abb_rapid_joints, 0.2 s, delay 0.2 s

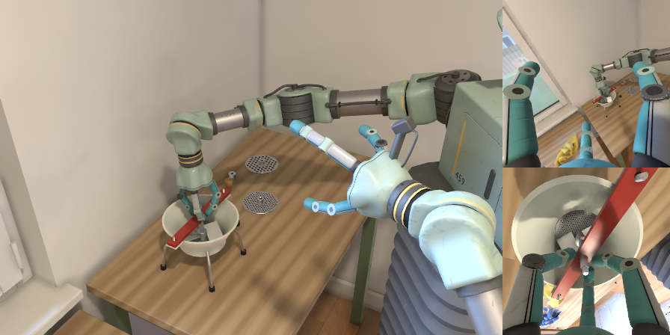R joints 74 32 -72 45 -135 111 14, 614 -336 172, -10 11 -99, -77 63 15, 25, tips 0 -27 146, 11 12 143, -13 13 143. L joints 64 55 -27 134 -102 52 -80, 431 101 607, 43 -90 -7, -88 -44 17, 142, tips 0 82 147, 71 -41 147, -71 -41 147. Torso joints 489. Base. Camera 642 762 1050, -12 -82 -56, -99 15 -1
T_ROB_R: MoveAbsJ [73.9,32.2,-72.1,45.0,-134.5,110.5,14.5], vmax, fine, tool0;
T_ROB_R: g_MoveTo 24.5;
T_ROB_R: Set_thumb [0.0,-26.6,145.7];
T_ROB_R: Set_index [10.8,12.2,142.9];
T_ROB_R: Set_middle [-12.6,12.6,143.3];
T_ROB_L: MoveAbsJ [64.1,55.5,-27.0,133.6,-102.2,52.1,-80.2], vmax, fine, tool0;
T_ROB_L: g_MoveTo 142.1;
T_ROB_L: Set_thumb [0.0,82.0,146.6];
T_ROB_L: Set_index [71.1,-41.0,146.5];
T_ROB_L: Set_middle [-71.1,-41.0,146.5];
Set_torso [488.8];
Set_base [0.0,0.0,0.0];

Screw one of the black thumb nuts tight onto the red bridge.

T_ROB_R: g_MoveTo 43.9;
T_ROB_R: Set_thumb [0.0,-30.8,146.9];
T_ROB_R: Set_index [25.4,15.7,146.4];
T_ROB_R: Set_middle [-24.8,15.9,146.5];
Set_base [0.1,0.2,0.0];
